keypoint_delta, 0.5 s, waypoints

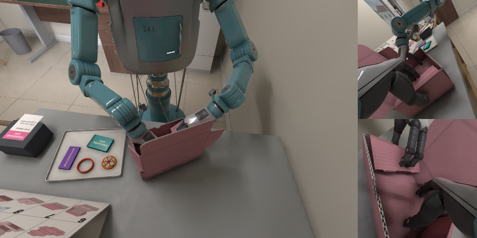R -55 576 287, 0 100 -1, 84 -1 -55, 74, tips 14 2 125, 21 91 125, 5 91 125. L 62 537 362, -20 98 -10, 88 22 43, 52, tips 15 -14 124, 21 -80 125, 4 -82 125. Base. Camera 1333, 4 77 63, 100 -5 0

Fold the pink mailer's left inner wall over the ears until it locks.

R500515501509499499484503515t506505500i500500501m501499501 L495508499513497506521510509t500495500i501500501m500501500 B500501500
